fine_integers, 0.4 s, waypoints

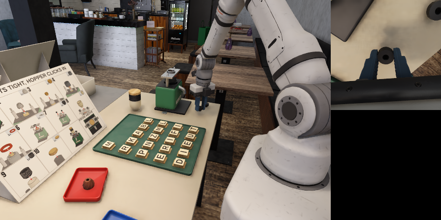R 454 -349 38, 1 0 -100, -52 -85 0, 25. Base. Camera 107 525 500, 47 -75 -46, -84 -54 2
45426,-34884,3787,30207,-8542,127,2469,0,0,0

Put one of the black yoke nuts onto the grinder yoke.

52008,-36712,17257,30129,-8755,134,1424,18,0,0
